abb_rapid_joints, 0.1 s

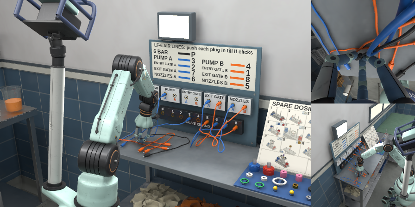R joints -27 30 94 12 46 139, 434 294 893, -7 22 -97, -52 -84 -15, 5, tips 0 -23 145, 4 1 148, -5 0 148. Torso joints 230. Base. Camera -728 -995 1677, 67 67 -32, 70 -71 -3
MoveAbsJ [-27.1,29.5,94.2,12.0,46.2,139.2], vmax, fine, tool0;
g_MoveTo 5.1;
Set_thumb [0.0,-22.5,145.1];
Set_index [4.1,0.6,147.9];
Set_middle [-5.1,0.4,148.5];
Set_torso [229.6];
Set_base [0.0,0.0,0.0];

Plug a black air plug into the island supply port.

MoveAbsJ [-27.9,30.7,86.0,9.9,60.7,136.4], vmax, fine, tool0;
g_MoveTo 49.3;
Set_thumb [0.0,9.8,125.2];
Set_index [-38.1,-22.3,100.3];
Set_middle [38.4,-22.2,99.8];
Set_base [-0.1,0.0,0.0];
